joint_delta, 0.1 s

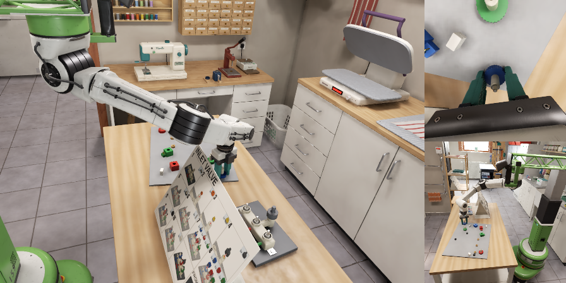R joints 40 78 -114 78 -98 65 -67, 827 15 23, 0 0 -100, 94 33 0, 37. Torso joints 563. Base. Camera 466 -865 769, 28 80 -53, 95 -29 7

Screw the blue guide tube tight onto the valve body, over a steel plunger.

R504512505513506508504464 B500500500
